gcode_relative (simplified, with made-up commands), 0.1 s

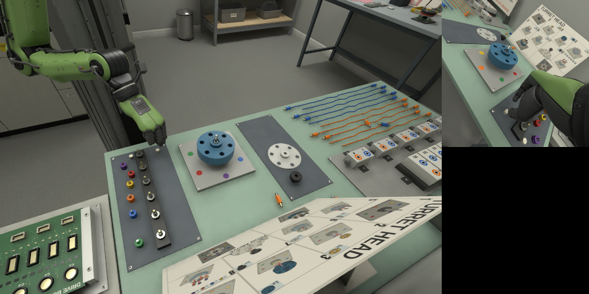R 346 -217 907, 0 0 -100, 98 -19 0, 9, tips 15 30 124, 16 63 126, 6 44 74, -10 40 66. Base. Camera 701 -514 1365, -30 60 -74, 87 49 5

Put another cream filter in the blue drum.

G91 G1 X-1.3 Y-0.7 Z-2.5 A0.0 B0.0 C0.0 S9.0
